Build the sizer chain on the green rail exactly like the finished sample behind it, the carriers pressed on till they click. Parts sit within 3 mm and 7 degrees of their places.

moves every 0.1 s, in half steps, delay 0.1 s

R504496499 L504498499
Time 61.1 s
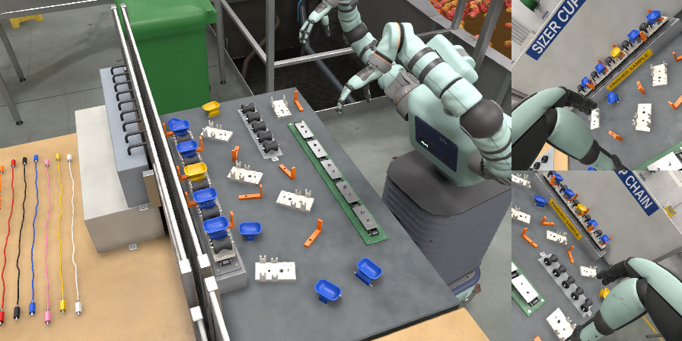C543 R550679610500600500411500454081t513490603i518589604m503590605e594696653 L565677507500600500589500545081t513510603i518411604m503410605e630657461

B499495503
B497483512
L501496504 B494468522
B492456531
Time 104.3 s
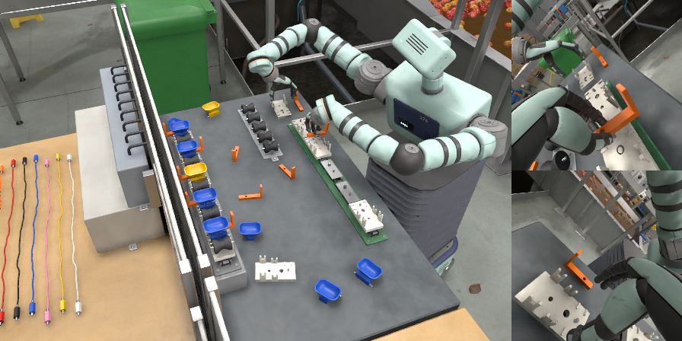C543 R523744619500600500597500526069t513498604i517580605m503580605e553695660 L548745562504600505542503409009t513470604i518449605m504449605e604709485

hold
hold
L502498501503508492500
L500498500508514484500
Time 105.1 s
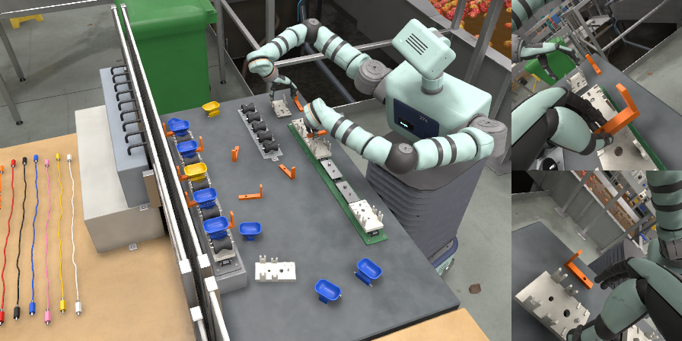C543 R523744619500600500597500526069t513498604i517580605m503580605e553695660 L548745563520598509533502405009t513470604i518449605m504449605e602713491

hold
L504498499
hold
hold
L503498499
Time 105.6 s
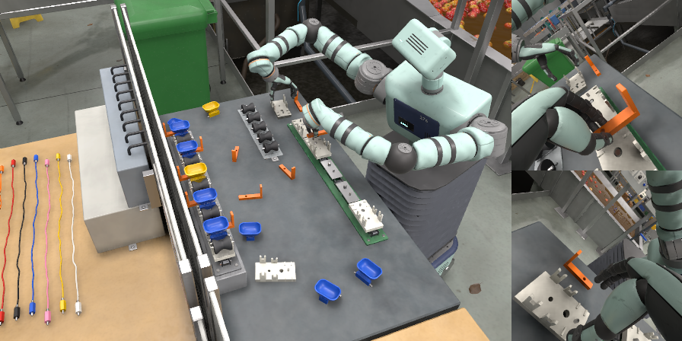C543 R523744619500600500597500526069t513498604i517580605m503580605e553695660 L548745562520598509533502405009t513470604i518449605m504449605e602713491

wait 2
L503496499
Li499513495m500505499
hold
R499504508 L504502501494502498500
R494516523 L503508503482502491500
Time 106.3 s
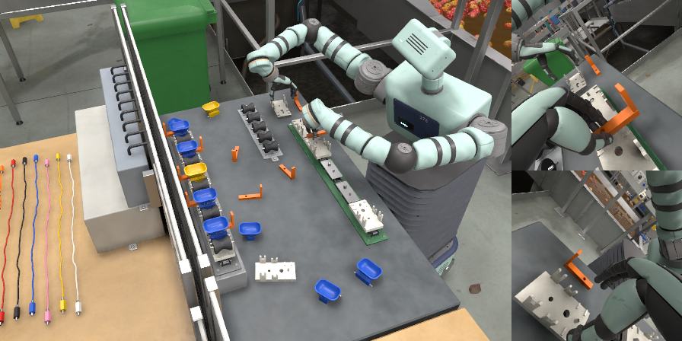C543 R522745620500600500597500526069t513498604i517580605m503580605e553695660 L548746562521598507532500405009t513470604i518449605m503448605e601713492

R495538526 L502512505476500489500
R499566515 L502510505481500493500
R501566503 L504506501
R503538497 L503504499503500503500
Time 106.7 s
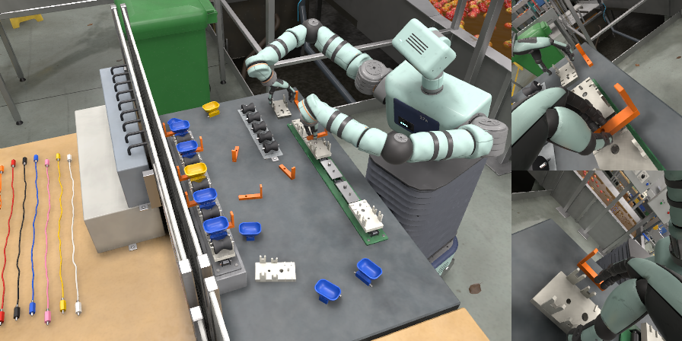C543 R521757623500600500597500526069t513498604i517580605m503580605e552697660 L548748563526596495531487406009t513470604i518449605m503448606e600710499

R505512498 L503502497514500507500
R504500499 L506502496524500509500
L506502496523500508500
hold
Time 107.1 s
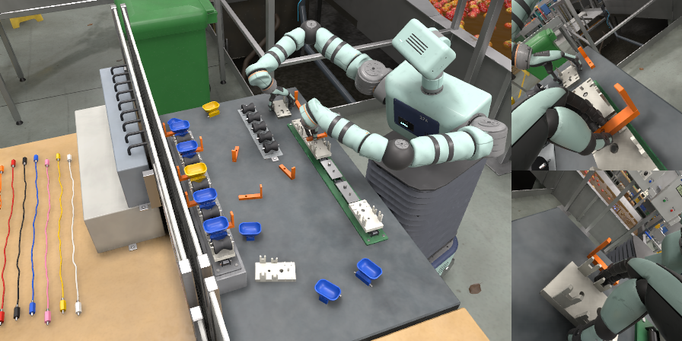C543 R521759623500600500597500526069t513498604i517580605m503580605e552697660 L548749563521598507532500405009t513470604i518449605m503449605e601715492

L503500499
hold
hold
Rt500508500i500495500m500495500 L503498499t501491497i499507498m500503499
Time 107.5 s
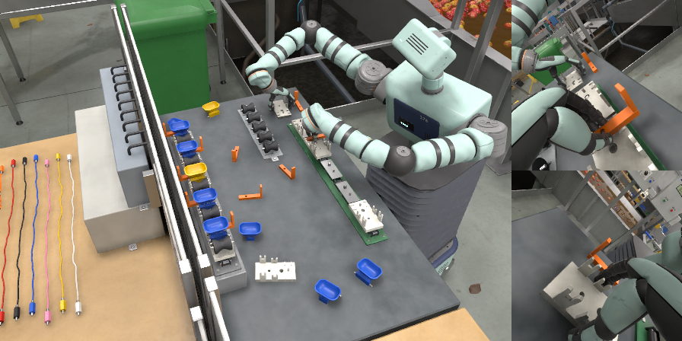C543 R521759623500600500597500526069t513499604i517580605m503580605e552697660 L548749563520597509532503405009t513471604i518449605m503449605e601716492

R503498499500498500500 L503496499t500499500i500500501m500500501
Rt500507500i500495500m500495500 Lt500501500i500499500m500499500
R503496499t500506500i500495500m500495500 L504496501t500501500i500499500m500498500
Rt500506500i500495500m500495500 Lt500501499i500498499m500497499
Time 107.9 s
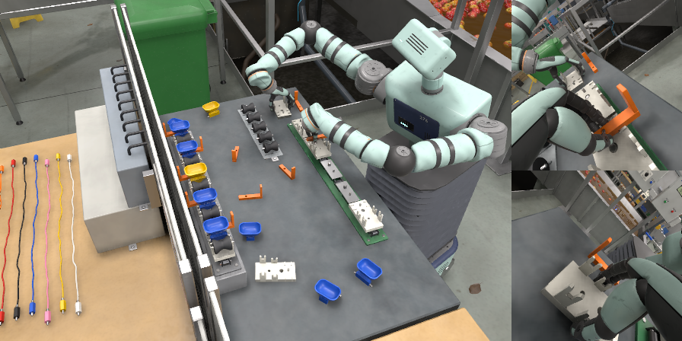C543 R521759623500600500596500527055t513506604i517574605m503574605e552697660 L548749563520597509532502405013t513473605i518448606m503448605e601716492

Rt500501500i500495500m500495500 L504492499t500502500i500497500m500497500
Rt500508500m500498500 L504470499t500506500i500495500m500495500
Rt501523497i500487499m500494499 L503446492t500505500i500497500m500497500
Rt502536491i500479497m500490498 L501444462500494500500
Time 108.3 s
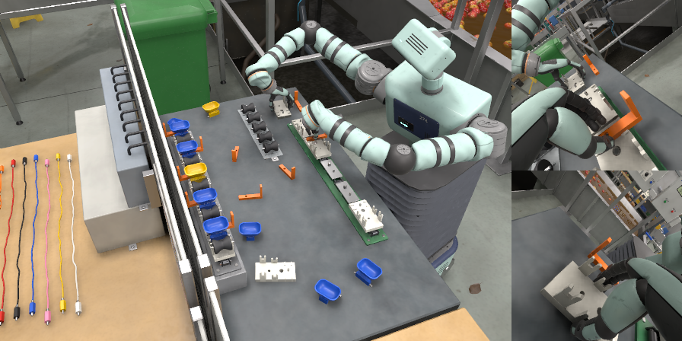C543 R521759623500600500596500527051t513509604i518572605m503572605e552697660 L548742561520598509532502405022t513478605i518443606m503443605e601712492

Rt503538490i500476496m500488498 L498452427502488501500e519472454
R503496499t503538489i499474495m500486497 L496466403502484501500
L493476394500482500500
L493482394500482500500
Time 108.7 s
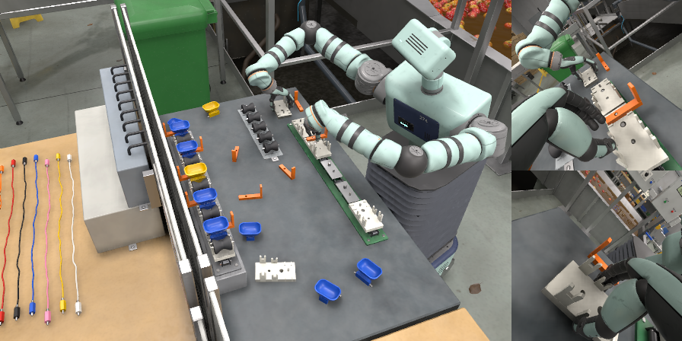C543 R521759623500600500596500527050t513510604i517572605m503572605e552697660 L546736543519598512542503409022t513478604i518443606m503443605e607708479

R502492501 L495484394500482500500
R503468499 L495484394498480499500
R504444495500498500500 L496482392498480499500
R503442484500490500500 L496482392500482500500
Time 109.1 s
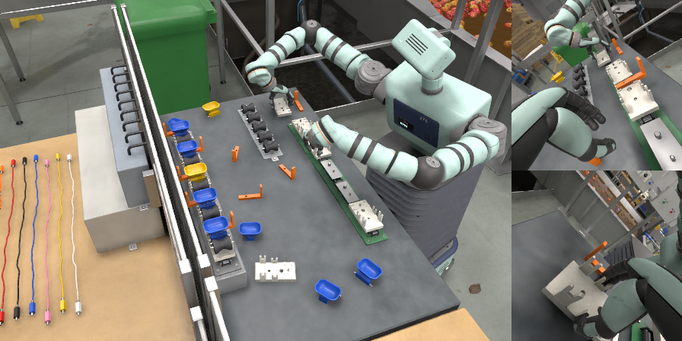C543 R521752622500600500596500528050t513510604i517572605m503572605e553696660 L544732516517597515557503418023t513478604i518443606m503443605e615707468

R501450473500480500500 L496484392500482500500
R501456468500476500500 L494484392498482499500
R502460465500474500500 L494484396498482499500
R502468454500468500500 L495484407500484500500e506506496
